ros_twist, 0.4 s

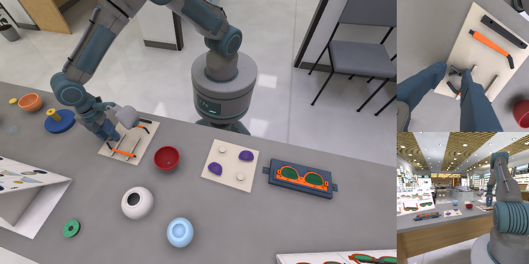R 611 -142 26, -6 12 -99, -41 90 13, 35. Base. Camera 761 366 644, -45 -33 -83, -54 84 -5

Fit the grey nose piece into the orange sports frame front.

twist: {linear: {x: -0.003, y: 0.001, z: -0.010}, angular: {x: 0.00, y: 0.00, z: 0.00}}
gripper: {position: 0.029}
cmd_vel: {linear: {x: 0.000, y: 0.000}, angular: {z: 0.000}}
